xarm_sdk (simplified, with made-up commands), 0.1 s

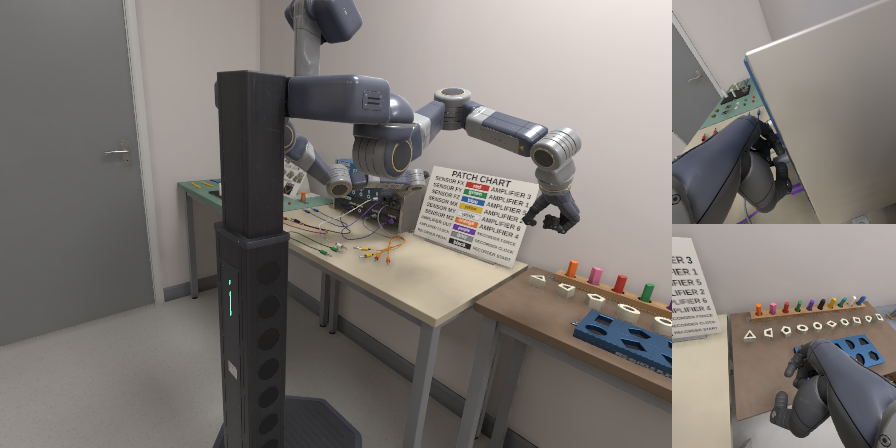R 417 -440 250, 11 42 -90, 81 -57 -17, 11, tips 17 29 106, 17 66 107, 6 43 74, -10 40 66, -22 39 60. L 680 219 112, 35 26 -90, 4 -96 -26, 0, tips 14 -37 105, 18 -59 107, 6 -45 63, -10 -43 55, -22 -42 50. Base. Camera -515 -715 496, 65 70 -30, 74 -67 6
right.set_servo_cartesian([416.7, -439.6, 249.8, -169.3, -23.9, 50.5])
right.set_gripper_position(98)
right.move_thumb(17.0, 28.6, 106.1)
right.move_index(17.4, 66.0, 107.3)
right.move_middle(6.3, 43.3, 74.3)
right.move_ring(-10.2, 40.3, 65.6)
right.move_little(-21.6, 38.8, 59.5)
left.set_servo_cartesian([680.0, 219.0, 112.4, -163.9, -20.2, -3.1])
left.set_gripper_position(1)
left.move_thumb(13.8, -36.9, 104.5)
left.move_index(18.3, -58.7, 107.2)
left.move_middle(6.4, -45.4, 62.6)
left.move_ring(-9.8, -43.1, 55.2)
left.move_little(-22.1, -42.3, 50.2)
base.move(0.0, 0.0, 0.0)

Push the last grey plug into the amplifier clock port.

right.set_servo_cartesian([419.1, -439.5, 248.7, -169.2, -23.8, 50.5])
right.set_gripper_position(96)
right.move_thumb(16.6, 28.0, 106.1)
right.move_index(17.1, 65.7, 107.2)
right.move_middle(6.1, 43.5, 74.6)
right.move_ring(-10.3, 40.3, 65.4)
right.move_little(-21.4, 38.8, 59.5)
left.set_servo_cartesian([688.1, 218.2, 113.3, -163.9, -20.4, -3.6])
left.set_gripper_position(2)
left.move_thumb(20.0, -56.5, 92.8)
left.move_index(22.6, -39.4, 94.1)
left.move_ring(-9.9, -43.0, 55.0)
left.move_little(-21.6, -42.0, 50.7)
base.move(0.3, 0.1, 0.0)
